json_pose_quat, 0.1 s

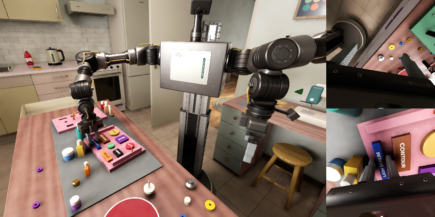R 504 -377 890, 0 0 -100, -95 32 0, 27. L 451 330 1083, 0 0 -100, 100 0 0, 110. Base. Camera 947 266 1413, -80 -41 -43, -46 89 2
{"right": {"position": [0.504, -0.377, 0.890], "rotation": [0.001, 0.585, -0.811, 0.001], "gripper": 0.027}, "left": {"position": [0.451, 0.330, 1.083], "rotation": [0.001, -0.707, -0.707, 0.001], "gripper": 0.110}, "base": [0.000, 0.000, 0.000]}

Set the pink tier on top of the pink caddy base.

{"right": {"position": [0.495, -0.384, 0.916]}}
